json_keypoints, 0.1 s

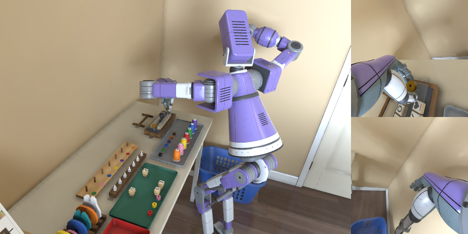R 452 -355 391, 0 0 -100, 100 0 0, 96, tips 15 -12 123, 21 106 124, 4 106 125, -13 107 122. L 517 103 70, -1 0 -100, -98 20 1, 32, tips 15 -23 125, 24 -70 125, 6 -71 125, -10 -40 66. Base. Camera -760 1061 893, 68 -55 -48, -59 -80 8
{"right": {"points": [451.6, -355.1, 511.2, 393.7, -355.2, 391.2, 509.7, -354.9, 391.3], "thumb": [14.9, -12.0, 123.1], "index": [21.1, 105.7, 124.2], "middle": [3.9, 106.3, 125.3], "ring": [-12.5, 106.7, 121.6]}, "left": {"points": [517.9, 102.7, 190.4, 491.5, 108.3, 70.5, 542.8, 97.7, 70.2], "thumb": [15.2, -23.0, 124.5], "index": [23.7, -70.0, 125.2], "middle": [5.9, -70.7, 125.4], "ring": [-9.8, -40.0, 65.8]}, "base": [0.0, 0.0, 0.000]}

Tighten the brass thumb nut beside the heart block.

{"right": {"points": [451.6, -355.3, 511.2, 393.8, -355.3, 391.2, 509.8, -355.1, 391.3]}, "left": {"points": [518.4, 102.0, 190.0, 493.3, 94.6, 70.0, 543.2, 110.5, 70.0], "thumb": [15.8, -22.7, 124.0], "index": [23.7, -70.1, 125.1], "middle": [5.9, -70.8, 125.3], "ring": [-9.8, -40.2, 65.2]}, "base": [0.0, -0.1, 0.000]}
